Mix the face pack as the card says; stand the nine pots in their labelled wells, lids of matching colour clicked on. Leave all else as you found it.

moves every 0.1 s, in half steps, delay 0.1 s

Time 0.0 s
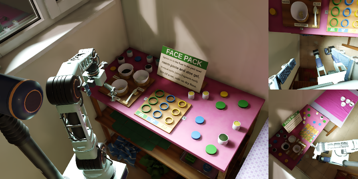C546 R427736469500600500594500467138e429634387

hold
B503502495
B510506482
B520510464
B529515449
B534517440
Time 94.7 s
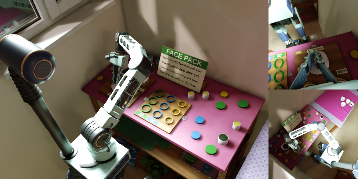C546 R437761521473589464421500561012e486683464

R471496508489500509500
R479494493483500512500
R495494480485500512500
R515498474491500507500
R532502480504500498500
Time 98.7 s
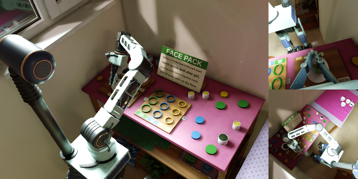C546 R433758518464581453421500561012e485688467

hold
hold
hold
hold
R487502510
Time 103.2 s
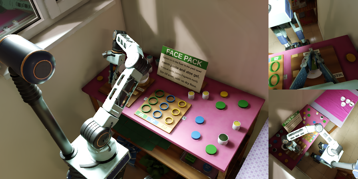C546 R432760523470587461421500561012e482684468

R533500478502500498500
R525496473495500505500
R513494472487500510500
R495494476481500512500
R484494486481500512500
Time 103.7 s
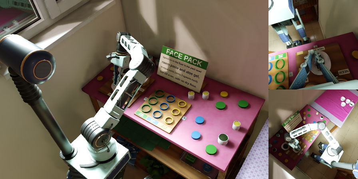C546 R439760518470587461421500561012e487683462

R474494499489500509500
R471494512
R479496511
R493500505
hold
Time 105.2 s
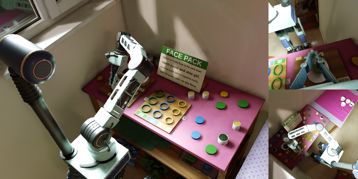C546 R433759518464581454421500561012e485687467

hold
hold
hold
hold
hold
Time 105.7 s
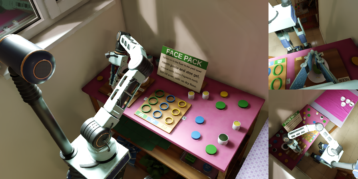C546 R433759518464581454421500561012e485687467

hold
hold
R489502509498500500500
R481506521500500500500
R485508524505500495500
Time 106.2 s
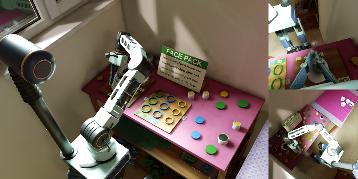C546 R432759518464581454421500561012e484687468

R497504523513500490500
R510504517517500488500
R519506510517500488500
R526504497511500493500
R530502486507500495500
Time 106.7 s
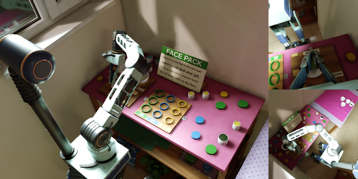C546 R433761523471588462421500561012e482684468

R530500480502500500500
R523498475494500503500
R513496474489500507500
R501494478485500510500
R490494483483500512500
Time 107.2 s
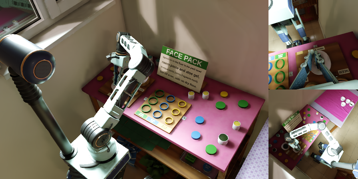C546 R439760518470587462421500561012e487682462

R481496490485500512500
R474498503487500510500
R472498514e486526528
R477500521502500498500e484512520
R489502524511500493500e489492506
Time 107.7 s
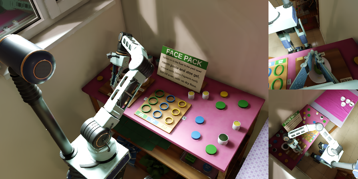C546 R434759517463579452421500561012e485688467

R512506517517500488500e498474486
R529508504518500486500
R535504491513500490500
R528498482504500499500
R508496483493500505500
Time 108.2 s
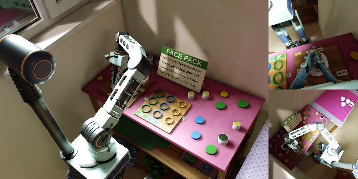C546 R437760519471588462421500561012e485683464

R487496492487500510500
R467498512489500507500
R461500527496500502500
R472502530507500493500
R493504523513500490500
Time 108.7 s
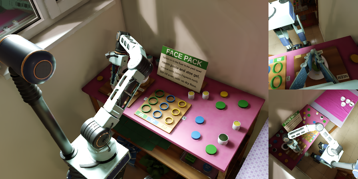C546 R433760520466583456421500561012e484686468

R513502504511500493500
R524502487
R521498473493500507500
R510492466482500514500
R493494479482500514500
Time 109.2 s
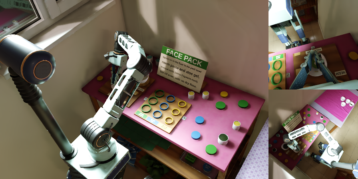C546 R435760520469587460421500561012e485684465

R479496497485500510500
R472500514494500503500
R473502524503500496500
R487504526513500490500
R505504524519500488500
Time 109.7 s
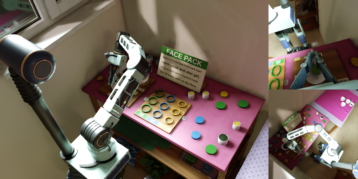C546 R431759520464581453421500561012e482688470

R520506514519500488500
R529506502515500488500e515480476
R533504488509500493500
R531500478502500500500
R523496473495500505500
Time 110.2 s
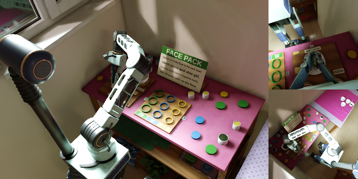C546 R436761522473589465421500561012e484682465

R513496472487500510500
R497494476481500512500
R486494486481500512500
R474494501489500507500
R469494512
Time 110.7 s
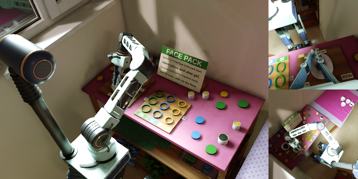C546 R437759516465582455421500561012e487685464

R479496511
R493498505500500502500
R500500500
hold
hold
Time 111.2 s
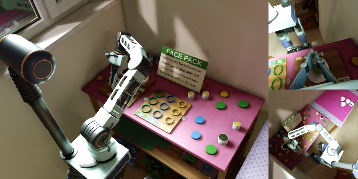C546 R433759518464581454421500561012e485687467

hold
hold
hold
hold
hold
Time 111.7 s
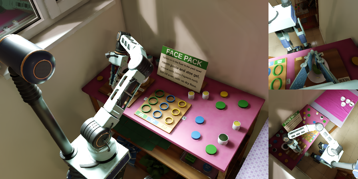C546 R433759517464581454421499561012e485687467

hold
hold
hold
hold
hold
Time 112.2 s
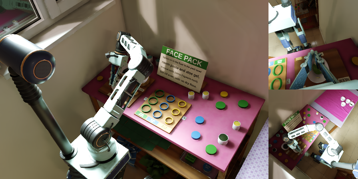C546 R433759517464581454421500561012e485687467

hold
hold
hold
hold
hold
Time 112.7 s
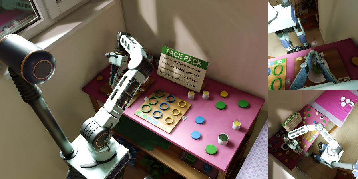C546 R433759517464581454421500561012e485687467

hold
hold
R489502511
R479506521
R485506524505500493500
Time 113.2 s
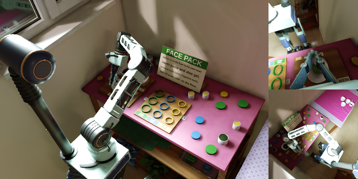C546 R432759518464581454421499561012e484687468

R499504522513500490500
R512504517517500488500
R519506508515500488500
R526506497511500491500
R530504486507500495500
